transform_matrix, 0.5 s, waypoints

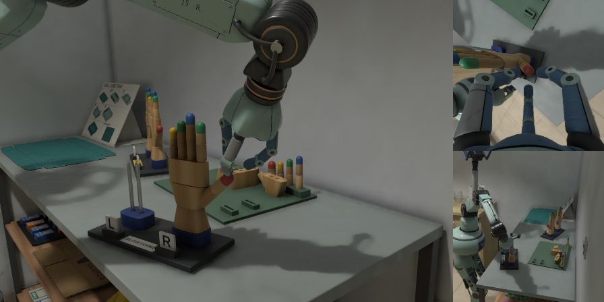R 453 -344 197, 10 58 -81, -2 -81 -58, 31, tips 0 -24 147, 21 12 146, -20 12 146. Base. Camera 24 -882 372, 59 78 -22, 79 -61 -3
matrix: 0.995 -0.020 0.098 0.453 -0.073 -0.813 0.578 -0.344 0.068 -0.582 -0.811 0.197; gripper: 0.031; thumb: 0.000 -0.024 0.147; index: 0.021 0.012 0.146; middle: -0.020 0.012 0.146
base: 0.000 0.000 0.000

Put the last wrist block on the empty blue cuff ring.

matrix: 0.993 -0.032 0.113 0.503 -0.082 -0.877 0.474 -0.270 0.084 -0.480 -0.873 0.214; gripper: 0.058; thumb: 0.000 -0.037 0.146; index: 0.032 0.019 0.146; middle: -0.032 0.018 0.146
